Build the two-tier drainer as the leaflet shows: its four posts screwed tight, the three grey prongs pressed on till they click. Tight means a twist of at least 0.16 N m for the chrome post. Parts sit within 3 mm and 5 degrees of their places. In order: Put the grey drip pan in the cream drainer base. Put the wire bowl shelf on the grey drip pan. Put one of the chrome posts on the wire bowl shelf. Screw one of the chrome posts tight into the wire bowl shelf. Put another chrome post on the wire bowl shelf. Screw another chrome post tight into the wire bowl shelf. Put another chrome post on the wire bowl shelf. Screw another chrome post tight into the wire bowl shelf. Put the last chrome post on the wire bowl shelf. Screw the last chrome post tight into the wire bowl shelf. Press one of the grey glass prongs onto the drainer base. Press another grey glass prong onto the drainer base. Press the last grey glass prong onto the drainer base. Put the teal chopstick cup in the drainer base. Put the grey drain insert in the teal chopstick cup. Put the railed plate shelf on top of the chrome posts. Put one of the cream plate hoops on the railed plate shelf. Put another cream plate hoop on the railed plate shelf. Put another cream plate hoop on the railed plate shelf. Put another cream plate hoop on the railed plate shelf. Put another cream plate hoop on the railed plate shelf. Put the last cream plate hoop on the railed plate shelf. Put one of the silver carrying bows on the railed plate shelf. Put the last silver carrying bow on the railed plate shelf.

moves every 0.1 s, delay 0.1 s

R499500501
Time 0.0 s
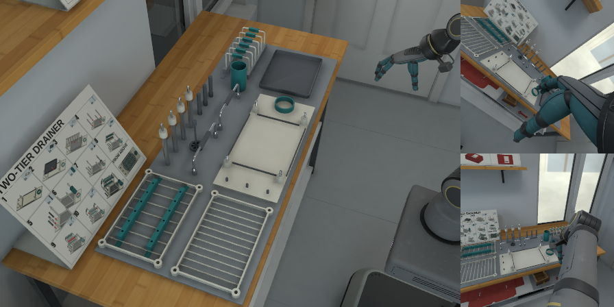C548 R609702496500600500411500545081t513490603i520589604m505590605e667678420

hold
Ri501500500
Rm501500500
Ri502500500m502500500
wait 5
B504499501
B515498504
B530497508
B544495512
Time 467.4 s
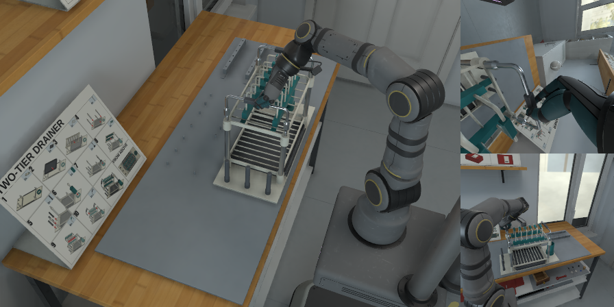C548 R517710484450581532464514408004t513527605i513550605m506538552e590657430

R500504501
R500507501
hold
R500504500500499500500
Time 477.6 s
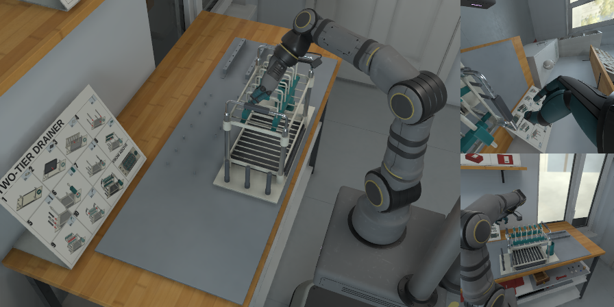C548 R515699478455585528458508409015t513520605i513558605m506537562e591657428

R475484454495520486500
R473488454494521487500
R471494456492521490500
R469498457490522492500
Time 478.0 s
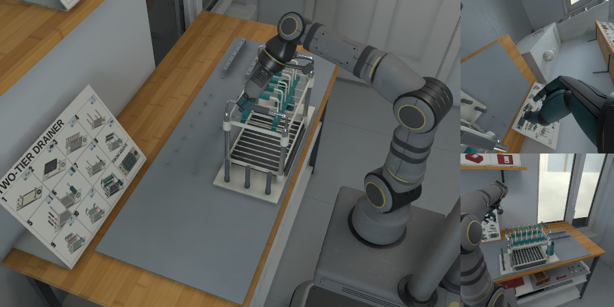C548 R508694464474591531442511419015t513520605i513558605m506537562e592657423

R468503458489523495500
R466506459488523496500
R466509460488523497500
R465509460487523498500
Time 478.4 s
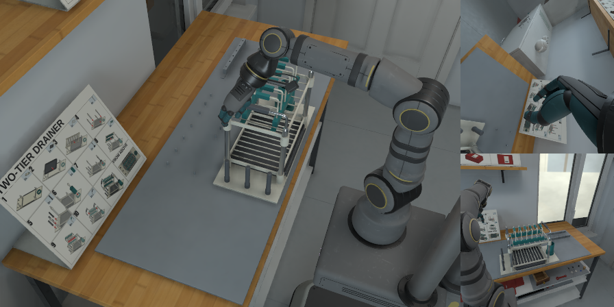C548 R499695451487596526425507434015t513520605i513558605m506537562e591657422

R465510461487524498500
R465510461487524498500
R466510461487524498500
R467510462487523498500
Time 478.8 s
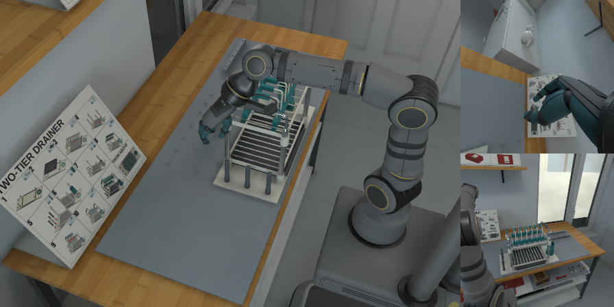C548 R489698439495599516411503454015t513520605i513558605m506537562e588657424

R470508465488521499500
R473507469490518499500
R479506476492514499500e486504513
R484505482494511500500
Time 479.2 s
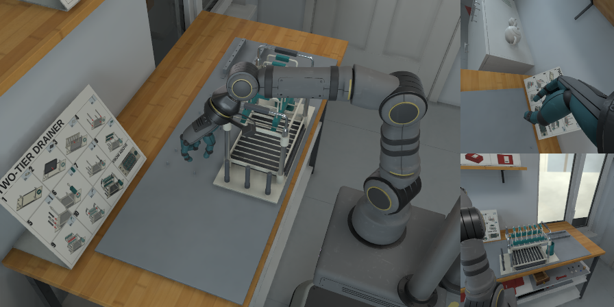C548 R481701429499600506404501472015t513520605i513558605m506537562e583658428

R490503490496507500500
hold
hold
hold
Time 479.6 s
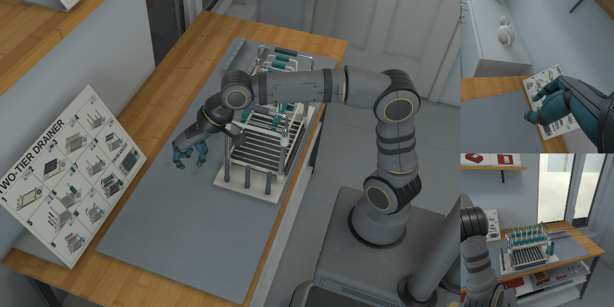C548 R477702424500600501402500481015t513520605i513558605m506537562e580659431

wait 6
R500500486
R499500470
R498500452
R497499441
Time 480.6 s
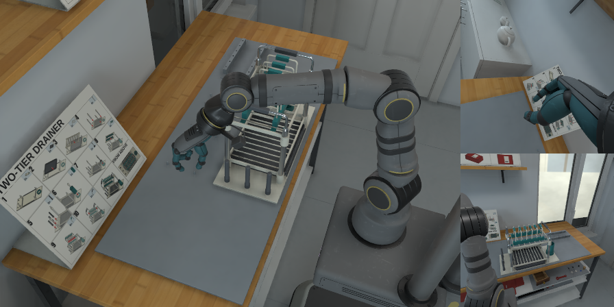C548 R477702421500600500402500481015t513520605i513558605m506537562e580659430

R496499436
R496500434
R496500438
R497500444
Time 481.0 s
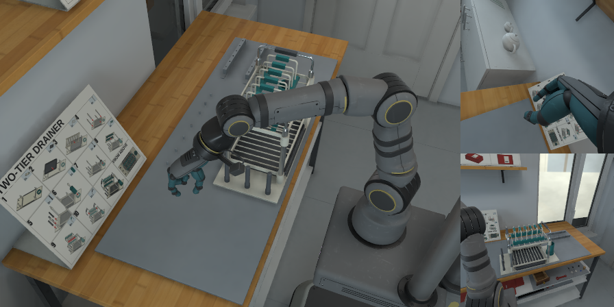C548 R476702403500600500402500481015t513520605i513558605m506537562e577659429

R498499455
R498499466
R499500479
hold
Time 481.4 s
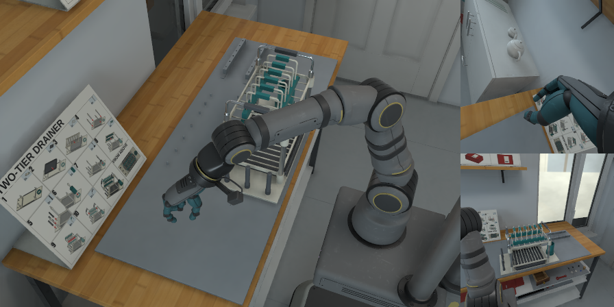C548 R475702387500600501402500482015t513520605i513558605m506537562e572661427

R500500497
hold
hold
hold
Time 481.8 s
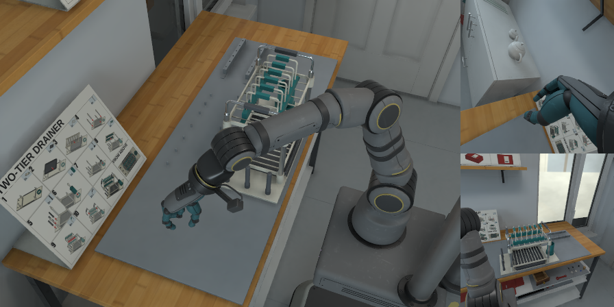C548 R475702384500600500402500481015t513520605i513558605m506537562e570661427

hold
hold
hold
hold
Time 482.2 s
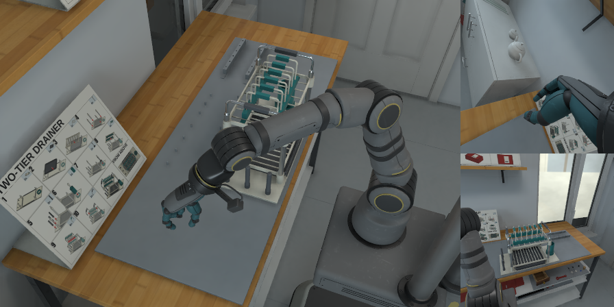C548 R475702384500600500402500481015t513520605i513558605m506537562e570661427

hold
hold
hold
hold
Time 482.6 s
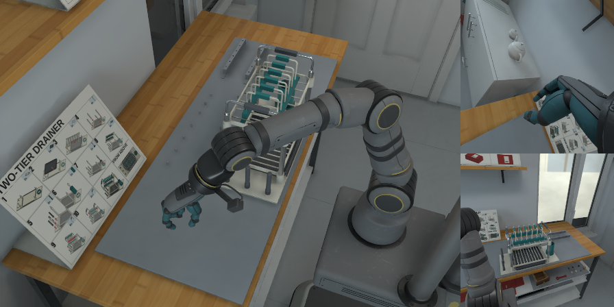C548 R475702384500600500402500481015t513520605i513558605m506537562e570661427

done
